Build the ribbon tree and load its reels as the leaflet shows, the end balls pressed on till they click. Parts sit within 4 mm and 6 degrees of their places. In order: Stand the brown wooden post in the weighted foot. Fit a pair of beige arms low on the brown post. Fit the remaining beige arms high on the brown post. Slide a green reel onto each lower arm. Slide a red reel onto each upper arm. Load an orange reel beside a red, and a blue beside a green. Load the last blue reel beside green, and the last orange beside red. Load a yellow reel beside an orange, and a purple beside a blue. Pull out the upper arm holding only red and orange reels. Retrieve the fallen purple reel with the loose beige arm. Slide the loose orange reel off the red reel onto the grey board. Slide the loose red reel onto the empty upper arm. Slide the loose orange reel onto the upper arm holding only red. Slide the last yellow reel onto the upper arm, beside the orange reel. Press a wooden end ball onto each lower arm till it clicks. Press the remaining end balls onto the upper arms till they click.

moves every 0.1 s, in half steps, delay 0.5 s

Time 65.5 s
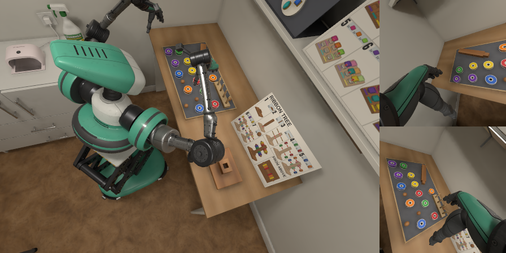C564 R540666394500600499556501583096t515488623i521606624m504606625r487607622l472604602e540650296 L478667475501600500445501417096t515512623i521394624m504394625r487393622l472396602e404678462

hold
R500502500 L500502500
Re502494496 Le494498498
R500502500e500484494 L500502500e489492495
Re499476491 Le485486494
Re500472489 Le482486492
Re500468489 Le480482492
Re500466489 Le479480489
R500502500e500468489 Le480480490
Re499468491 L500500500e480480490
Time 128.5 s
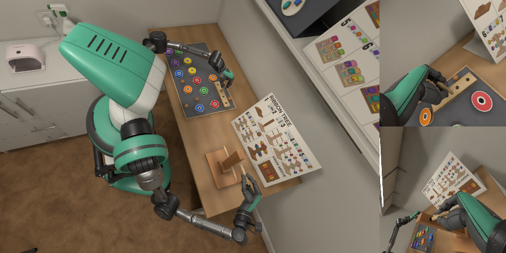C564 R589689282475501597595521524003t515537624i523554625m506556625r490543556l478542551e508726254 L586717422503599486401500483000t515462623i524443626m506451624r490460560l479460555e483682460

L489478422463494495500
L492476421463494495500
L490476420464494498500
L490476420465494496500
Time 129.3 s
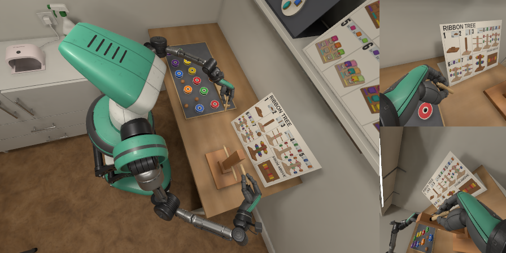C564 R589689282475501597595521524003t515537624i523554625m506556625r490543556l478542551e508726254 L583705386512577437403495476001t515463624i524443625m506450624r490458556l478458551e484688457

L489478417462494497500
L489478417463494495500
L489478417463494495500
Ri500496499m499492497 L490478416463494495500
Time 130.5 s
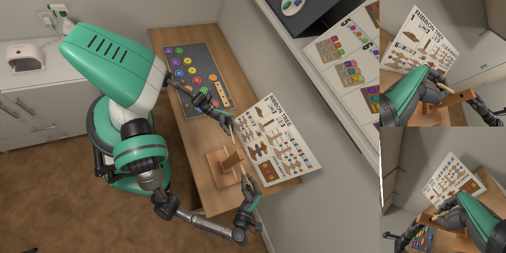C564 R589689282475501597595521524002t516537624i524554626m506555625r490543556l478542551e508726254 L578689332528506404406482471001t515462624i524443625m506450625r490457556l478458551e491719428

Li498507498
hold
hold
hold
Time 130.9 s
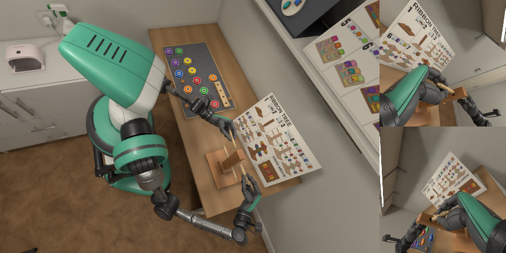C564 R589689282475501597595521524002t516537624i524554626m506555625r490543556l478542551e508726254 L577687326529498404406481471001t516463624i524443625m506449625r490457556l478458551e490723421

hold
R499500502 L499500497500498500500
R499500508 L498502495500496500500
R498500510502502501500 L499504493498496499500
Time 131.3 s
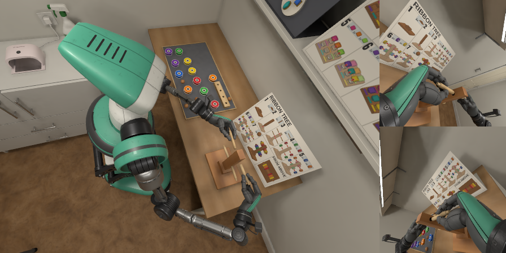C564 R589689282475501597595521524002t516537624i524554626m506555625r490543556l478542551e508726254 L577687326529498404406480472002t516463623i524443625m506450625r490457556l478458551e490723421

R497500512i498495498 L499504491498494499500
R498500510 L499504491500494500500
R499500508 L498504490500494500500
R498500506 L498504490
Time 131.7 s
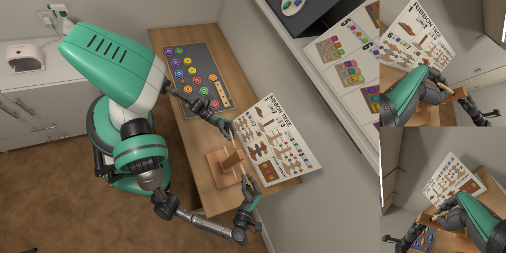C564 R589689282475501597595521524002t516537624i524554626m506555625r490543556l478542551e508726254 L577687326530498405406480471002t516463623i524443626m506450625r490457556l478458551e490723421

R498500506 L499502493500496500500
R498500506 L500502496
R498500506 L500500496
R498498506 L502500494
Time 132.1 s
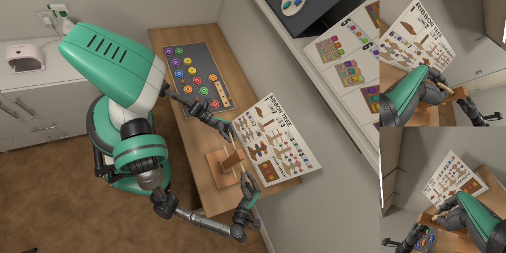C564 R588689284476501597595521523002t516537624i524553625m506555625r490543556l478542551e507727255 L577688324534498406408480467002t516463623i524443626m506450625r490457556l478458551e489726417

R497498507 L502500494
R496500509 L500498494
R498500510 L501498492
R498498510 L501498492
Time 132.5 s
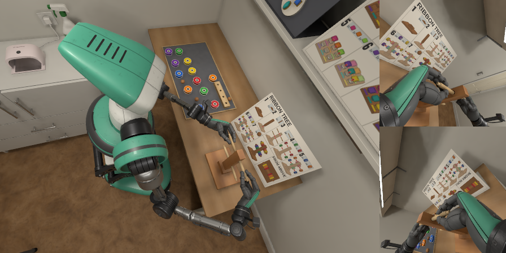C564 R588689286476501597595521523002t516537624i524554625m506555625r490543556l478542551e507727256 L577689323536498407408480465002t516463623i524443626m506450625r490457556l478458551e488727414

R495498511 L502500490
R495500511 L502500490
R496498509 L502498490
R499498508 L502498490
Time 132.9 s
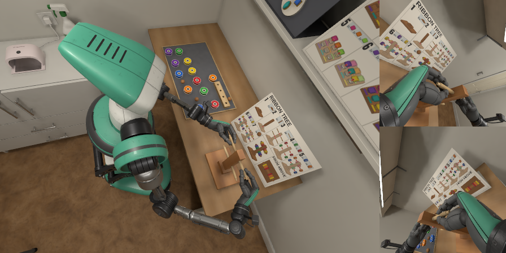C564 R587689287476501597595521523002t516537624i524554625m506555625r490543556l478542551e506728256 L578689322536498407408480465002t516463623i524443626m506450625r490457556l478458551e488727413

R498500504t499510496m500494496 L502500490
L502500494
hold
hold
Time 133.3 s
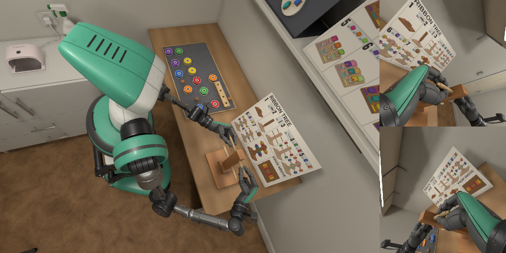C564 R587689290476501597595521523002t516537624i524554625m506555625r490543556l478542551e505729257 L578689319536498407408480465002t516463623i524443626m506450625r490457556l478458551e489727411

hold
hold
hold
R502498501502498501500 L499500497500498500500
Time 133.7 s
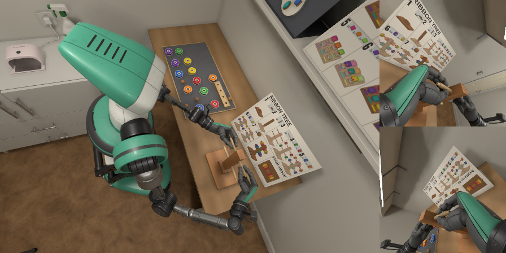C564 R586689290476500597595521523002t515537624i524553625m506555625r490543556l478542551e505729257 L579689318536498407408480465002t516463623i524443626m506450625r490457556l478458551e490727409

R504498500502494501500 L496500498500494500500
L496500498498494499500
Rt500508498i499497499m500495498 L499500497498494499500t501496499i499506498
Rt500503499i500499499m500498499 L500500500501496498500t500499500i500502499e501502498
R500498500499500502500t500499500i500501500m500501500 Lt500501500i500499500
Rt500499500i500501500m500501500 Lt500501500i500498500m500498500
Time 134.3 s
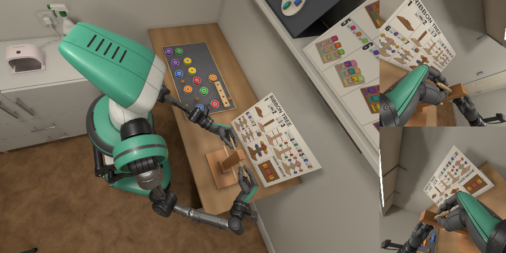C564 R587689290475500597595521525003t515537624i524553625m506555625r490543556l478542551e505729257 L579689318537498407409480464002t516463623i524443626m506450625r490457556l478458551e489728409

R500500500t500498500i500502500m500502500 Lt500502500i499498500m500497500
Rt500498500i500503500m500502500 L498498499t500502500i499498500m500497500
Rt500494500i500508500m500506500r500499501l500499501 Lt500506500i500495500m500492500r500501501l500501501
R499498497t500493500i500510500m500508500r500499502l500500503 L499500502t500508501i500494500m500487501r500503503l500500503
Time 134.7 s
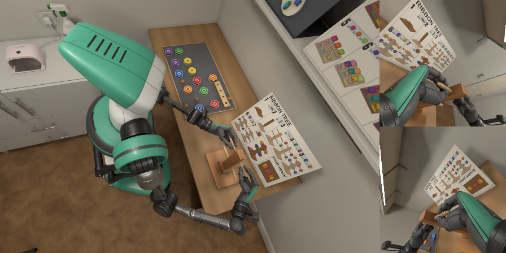C564 R587689290473500596594521526004t515536624i524554625m506556625r490543556l478542551e506728257 L578689318540497409410481461003t516464624i525442626m506450625r490457556l478458551e488729406

R501500492t500495500r500498506l501498505 L499500508t500506501r500502506l500501503
R507500479r500499504l501499503 L493500523l501502506
R510500465r500499507l501498504 L488500538t499501500m500498500r500500503l501501503
R514500445 L482500560r500500502l500500503
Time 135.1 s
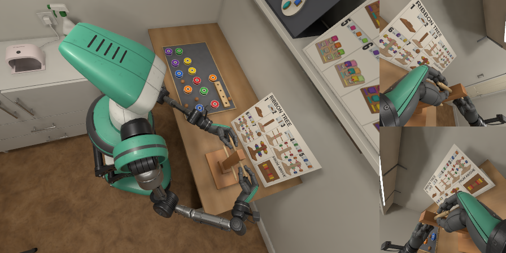C564 R587689290473500596594522526009t515533624i524557625m506559625r490543556l478542551e507728257 L578689318540497409410481461008t516466624i524439626m506446625r490457556l478458551e488729407

R512504429499500497500t500497500i500503500m500503500r500499503l501499503 L477502577502500501500t500501500i500499500m500498500r500500502l500500502e472494577
R481518436492496494500r500500501 L474506589512502503500t500503500i500497500m500497500r500500502
R447534456485494489500t500497500i500503500m500503500r500500501 L471510596521502507500t500502500i500498500m500498500r500500502
R423540483480492485500t500496500i500503500m500503500 L469512600527502509500t500504500i500496500m500496500r500500502l501500501
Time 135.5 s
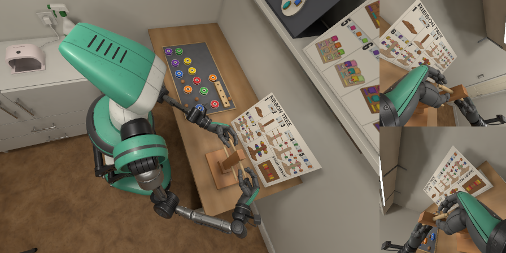C564 R588689287473500596594522526023t515528624i524566625m506566625r490541561l478540556e507727256 L577689321541497409410481461024t516473625i524434626m507434626r490460562l478460556e487729408

R414540508477488482500i500503500m500503500e428516490 L467516601532504511500t500502500i500498500m500498500e467436612
R422530541475486481500t500496500i500504500m500504500e429514494 L468518604534504512500t500505500i500495500m500495500l500501501e461422609
R433518572475486481500 L468518604536502513500t500502500i500498500m500498500e453420597
R449506591477488482500t501495500i500505500m500505500 L468520604535502515500t500506500i500495500m500495500e446420584
